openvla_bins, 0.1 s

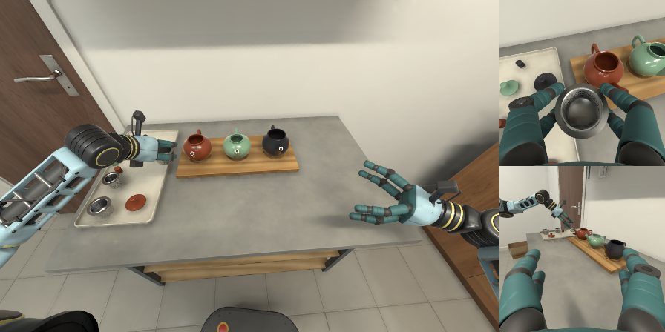R 267 55 441, -88 -30 38, 47 -71 53, 112, tips 19 -66 131, 19 66 131, -19 66 131, -19 -66 131. L -266 -53 584, 15 -7 99, 98 16 -14, 48, tips 19 32 131, 19 -32 131, -19 -34 131, -19 34 132. Base. Camera 530, 0 -67 -74

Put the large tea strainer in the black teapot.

128 128 128 128 128 128 255 128 128 128 128 128 128 128 128 128 128 128 128 145 121 126 128 132 132 111 128 128 128 128 128 128 128 128 128 128 128 128 128 128 128
